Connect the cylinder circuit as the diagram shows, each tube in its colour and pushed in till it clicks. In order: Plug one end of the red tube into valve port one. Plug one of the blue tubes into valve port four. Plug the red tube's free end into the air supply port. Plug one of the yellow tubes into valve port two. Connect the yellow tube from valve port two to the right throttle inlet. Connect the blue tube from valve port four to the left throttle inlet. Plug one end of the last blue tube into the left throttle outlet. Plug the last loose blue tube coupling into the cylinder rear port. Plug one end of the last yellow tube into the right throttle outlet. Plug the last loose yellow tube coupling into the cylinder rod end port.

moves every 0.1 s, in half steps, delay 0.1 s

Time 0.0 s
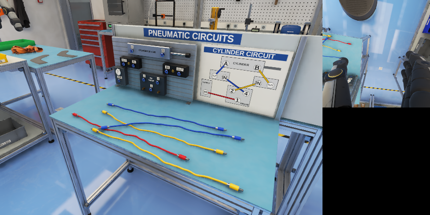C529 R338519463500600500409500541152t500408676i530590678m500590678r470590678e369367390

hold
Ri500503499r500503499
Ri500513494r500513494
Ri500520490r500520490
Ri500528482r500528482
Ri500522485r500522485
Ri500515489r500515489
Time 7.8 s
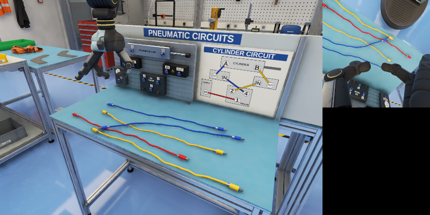C529 R453564425500600499400500502026t500474658i530622659m500523660r470622659e434397368

R486522488502444501500
R486522488500442500500
R488522490500442500500
R487520491500442500500
R488522490500444500500
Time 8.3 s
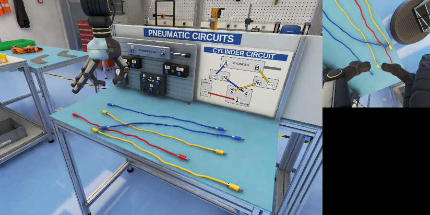C529 R449570422500600500412500452026t500474658i530622659m500523660r470622659e440401366

R488522490500444500500
R487522491500444500500
R489522491502442501500
R489524491502442501500
R488526490500442500500
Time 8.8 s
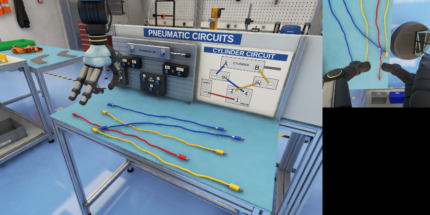C529 R446575420500600500446500416026t500474658i530622659m500523660r470622659e445405364

R487528491500444500500
R487528491500444500500
R488530490500444500500
R488532490501442498500
R484540487500444500500
